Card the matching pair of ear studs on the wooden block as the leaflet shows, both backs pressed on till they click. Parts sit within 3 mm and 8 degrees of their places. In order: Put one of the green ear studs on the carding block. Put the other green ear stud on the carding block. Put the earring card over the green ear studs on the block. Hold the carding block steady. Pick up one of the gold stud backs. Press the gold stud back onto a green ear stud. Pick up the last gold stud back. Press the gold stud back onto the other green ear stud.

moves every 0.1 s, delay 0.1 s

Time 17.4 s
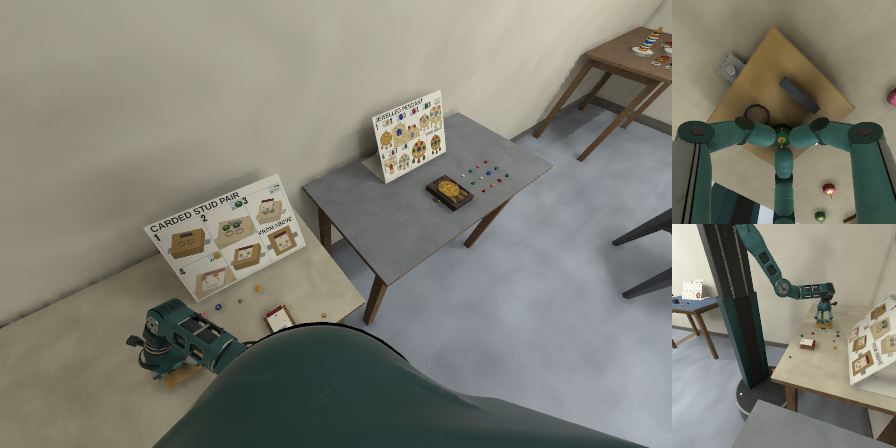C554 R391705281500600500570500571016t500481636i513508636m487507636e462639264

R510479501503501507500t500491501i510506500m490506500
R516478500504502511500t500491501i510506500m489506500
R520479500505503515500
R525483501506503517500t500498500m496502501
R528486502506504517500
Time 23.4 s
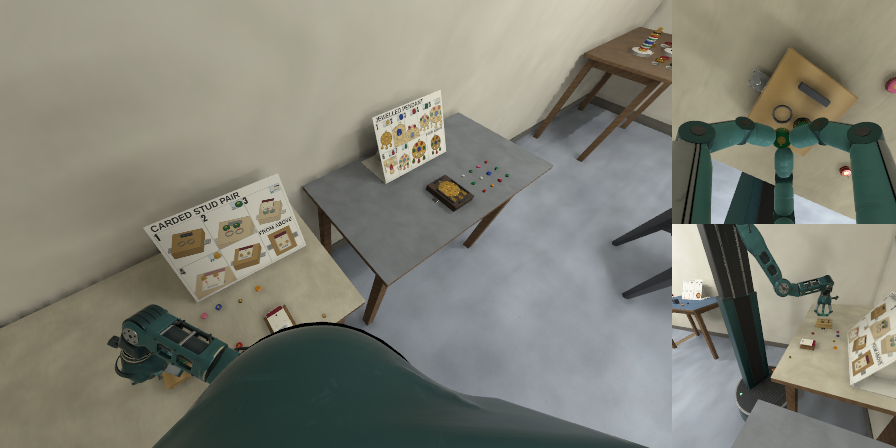C554 R386697276500600500579500562015t500482636i513507636m488507636e461639261

Ri498498499m501498499
Ri498498499m501498499
R500501500i498498498m501498499
R498505501i499498498m501498499
R497510502i499498498m501498499
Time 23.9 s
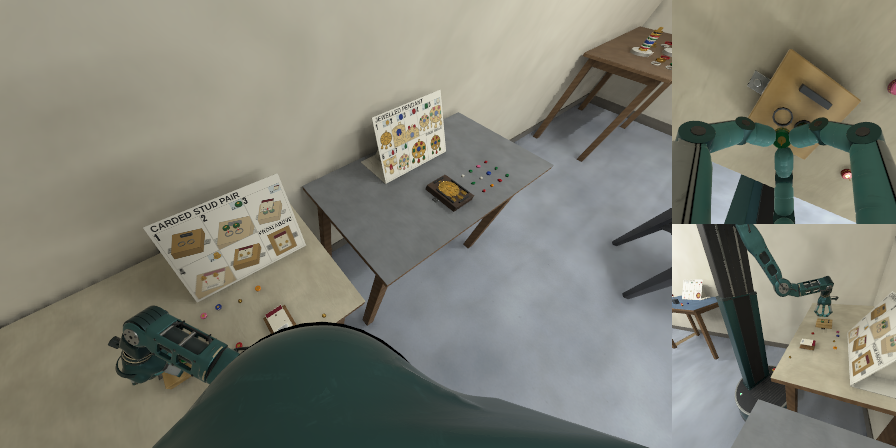C554 R386698276500600500579500562015t500482636i513507636m488507636e460639261

R497513502i499498499m501498499
R498514501i498498499m501498499
R499512500i499498499m501498499
R500509500i498498499m501498499
R500506500i499498499m501498499
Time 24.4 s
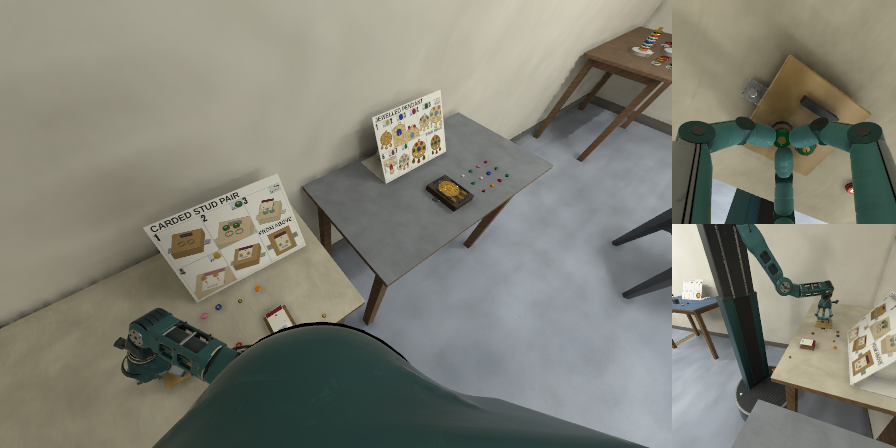C554 R384704277500600500579500562015t500482636i513507636m488507636e458638262

R500504500i499498499m501498499
Ri498497498m502497499
Rt500502499i498497498m502497498
Ri497497498m503497498
Rt500503499i497497498m503496498
Rt500502499i498498498m502497498
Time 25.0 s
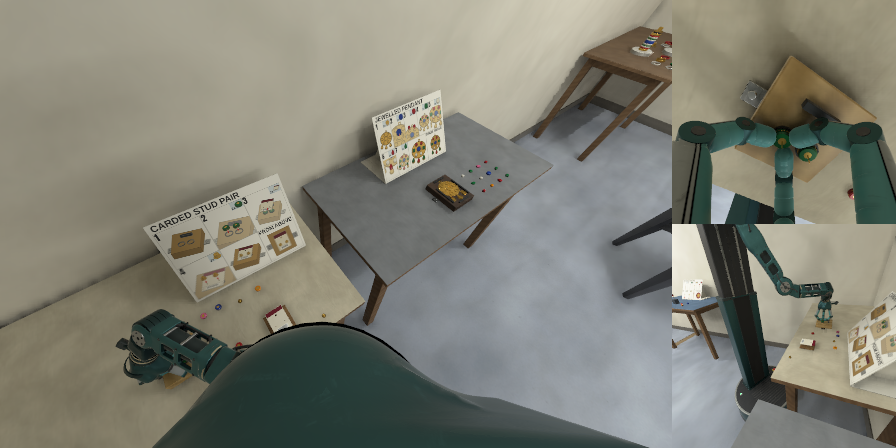C554 R384706277500600500579500562015t500482636i513507636m488507636e458638262

R500501500t500501500i499499500m501499500
R500499500t500499500i501500500m499500500
R501495500t500498500i501501500m499501500
R502490501t500497500i502501500m498501500
R506483503501500503500t500494500i507504500m493504500
R510478504503499507500t500489500i511507500m488507500
R515478506505498511500t500486505i515508504m485509504
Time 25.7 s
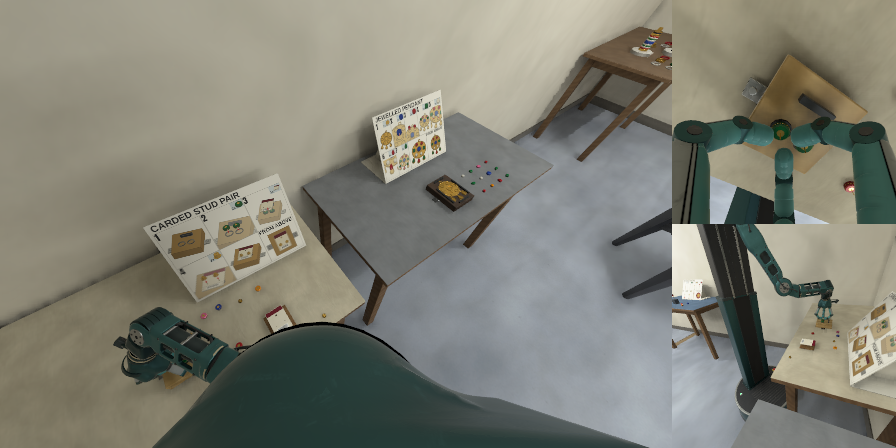C554 R385702277498600501579501562021t500479636i515509636m485509636e461639262

R519481507507496514500t500486511i515509511m484509511
R522484508509496515500t500485515i512507513m488507513
R523486509510495516500t500486510i514508511m486508511
R524488510510495515500t500492505
R527489511510495515500
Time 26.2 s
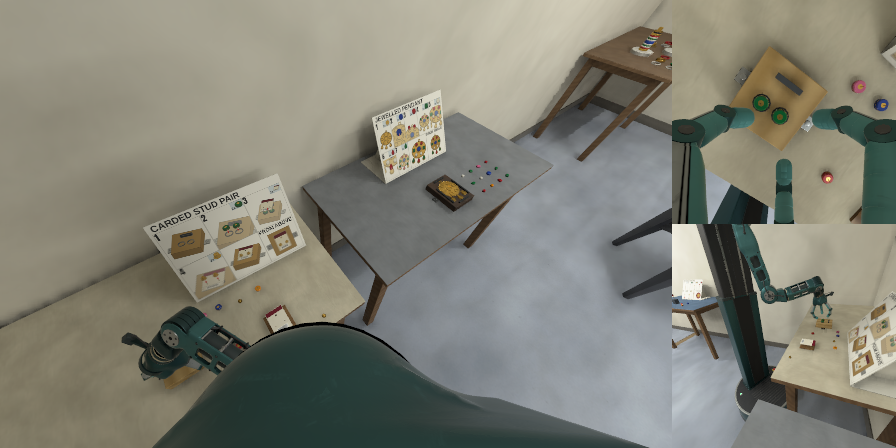C554 R394692282473595513573511568070t500456651i537521650m463521650e480647255

R530491513511495514500t500499500i502501501m498501501
R533492514512494513500t500498500
R537493516512494509500
R541493518512494504500
R541495520511495496500
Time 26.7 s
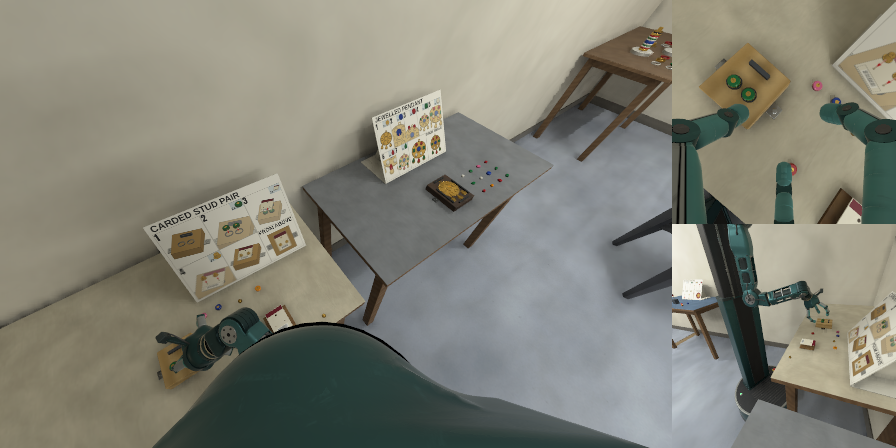C554 R410686289449582527562513577082t500451652i543525652m457525652e499649244

R540497520510496489500
R540500520510497486500
R541502519510497485500
R543504519511497487500
R544506520512497490500
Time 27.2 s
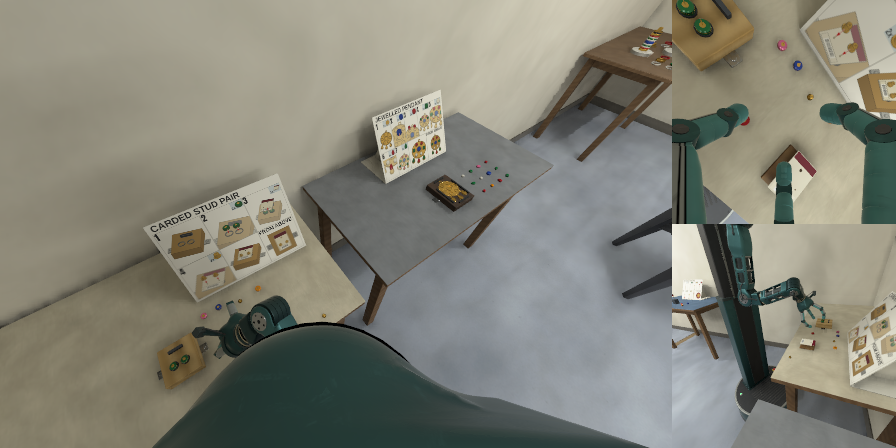C554 R433685299459583538555489583082t500451652i543525652m457525652e502649238

R542510519511497494500
R536513517509497496500
R524514512
R513513507502500499500
R506508503
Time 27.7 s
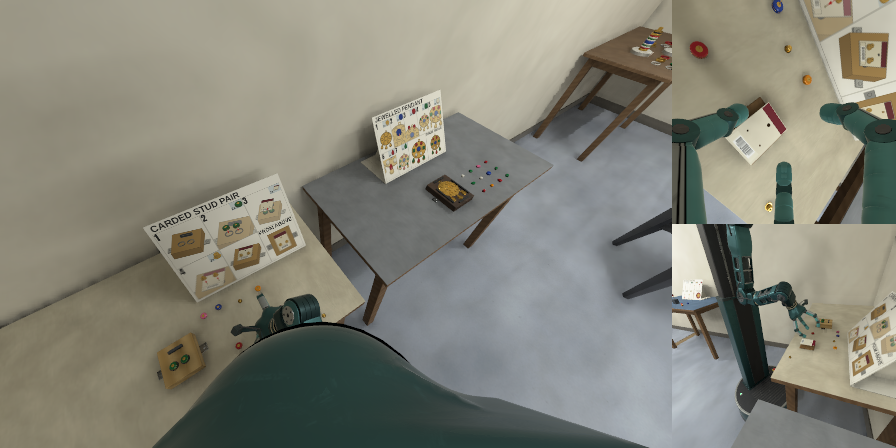C554 R452689308464579550548470582082t500451652i543525652m457525652e501648232

R502503501
hold
hold
R498507504
R496515507
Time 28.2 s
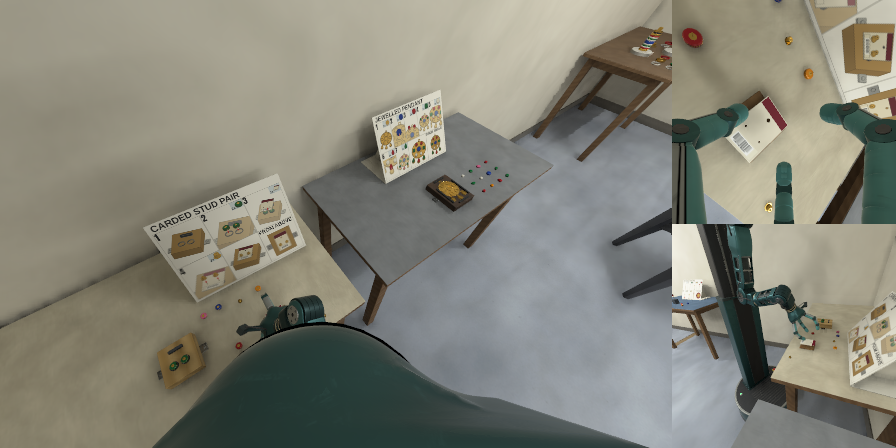C554 R453692309464579550549470582082t500451652i543525652m457525652e501648232

R496521507
R497522505
R499520502
R500515500
R500508500
